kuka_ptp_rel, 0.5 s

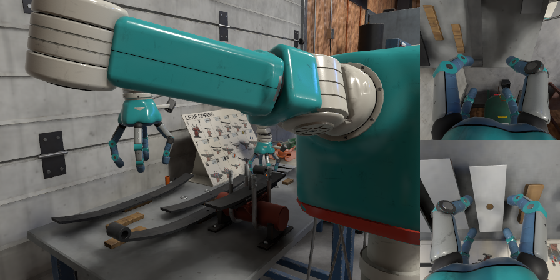R joints 76 43 -87 49 -81 71 147, 600 -336 17, 0 0 -100, 61 79 0, 80, tips 0 -46 123, 46 0 123, 0 46 123, -47 0 123. L joints 73 92 -59 122 -75 91 -80, 368 370 229, 0 -1 -100, -60 -80 1, 77, tips 0 45 123, 45 0 123, 0 -45 123, -44 0 123. Torso joints 430. Base. Camera -201 705 381, 72 -67 -17, -68 -73 -3

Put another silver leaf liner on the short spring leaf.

R: PTP_REL {A1 -0.51, A2 -0.53, A3 -0.05, A4 -0.71, A5 -0.09, A6 -0.49, A7 -0.29}
R: GRIP(79.6)
L: PTP_REL {A1 0.05, A2 -0.04, A3 0.01, A4 0.02, A5 0.03, A6 0.04, A7 0.07}
L: GRIP(76.2)
